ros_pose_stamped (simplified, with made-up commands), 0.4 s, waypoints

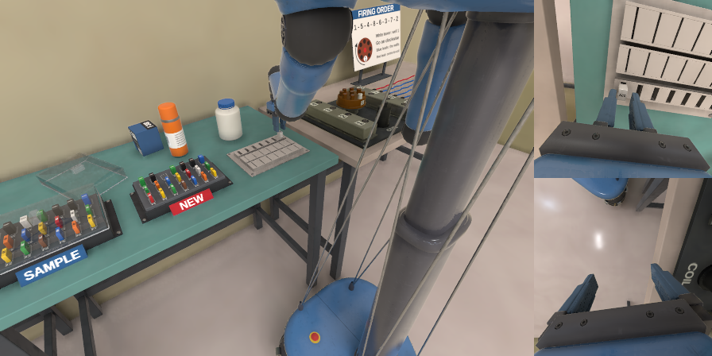R 212 -555 47, 0 0 -100, 97 24 0, 94. L 598 -75 67, 0 0 -100, 1 100 0, 25. Base. Camera -300 568 614, 68 -42 -60, -56 -82 -6
right_pose: {position: {x: 0.2115, y: -0.5548, z: 0.0469}, orientation: {x: -0.618, y: -0.786, z: -0.002, w: 0.000}}
right_gripper: {position: 0.0940}
left_pose: {position: {x: 0.5980, y: -0.0747, z: 0.0670}, orientation: {x: 0.005, y: 1.000, z: 0.001, w: 0.001}}
left_gripper: {position: 0.0250}
base: {forward: 0.0000, left: 0.0000, turn_left: 0.000}

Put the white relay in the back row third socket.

right_pose: {position: {x: 0.2112, y: -0.5546, z: 0.0475}, orientation: {x: -0.618, y: -0.786, z: -0.002, w: 0.000}}
left_pose: {position: {x: 0.5980, y: -0.0751, z: 0.0385}, orientation: {x: 0.004, y: 1.000, z: 0.000, w: 0.002}}
base: {forward: 0.0003, left: -0.0001, turn_left: 0.000}
